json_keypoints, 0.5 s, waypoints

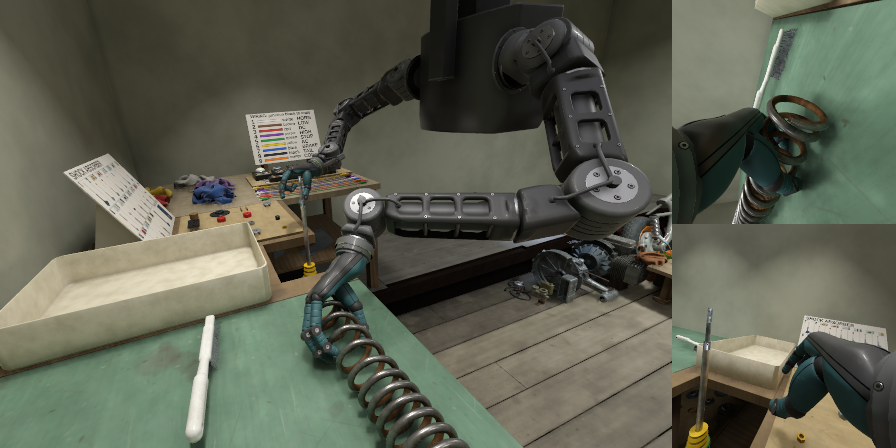R 492 -174 935, 43 50 -75, 87 0 50, 28, tips 15 17 124, 15 76 125, 7 44 74, -10 41 66. L 564 362 836, -2 61 -79, -100 -4 -2, 46, tips 17 -13 126, 21 -71 125, 3 -78 125, -13 -70 121. Base. Camera 703 733 1182, -33 -88 -35, -92 38 -7
{"right": {"points": [440.1, -234.0, 1025.4, 471.5, -174.2, 923.3, 512.8, -174.4, 947.1], "thumb": [15.0, 17.3, 124.2], "index": [15.4, 76.3, 125.5], "middle": [6.6, 43.6, 73.8], "ring": [-10.0, 40.5, 65.5]}, "left": {"points": [566.2, 288.9, 931.3, 531.3, 360.9, 836.0, 597.4, 363.9, 837.0], "thumb": [17.3, -13.3, 125.6], "index": [21.0, -70.9, 124.5], "middle": [3.4, -78.0, 125.2], "ring": [-12.7, -70.0, 121.1]}, "base": [0.0, 0.0, 0.000]}

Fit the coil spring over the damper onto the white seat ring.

{"right": {"points": [439.9, -234.1, 1025.4, 471.2, -174.4, 923.3, 512.6, -174.6, 947.0], "thumb": [14.9, 17.4, 124.2], "index": [15.4, 76.4, 125.4], "middle": [6.6, 43.6, 73.9], "ring": [-10.0, 41.1, 64.9]}, "left": {"points": [565.6, 290.1, 947.3, 538.5, 358.3, 849.2, 588.0, 360.4, 849.5], "thumb": [17.2, -46.5, 117.7], "index": [19.7, -45.6, 116.8], "middle": [4.7, -61.6, 121.1], "ring": [-11.6, -60.9, 118.9]}, "base": [0.1, 0.0, 0.000]}
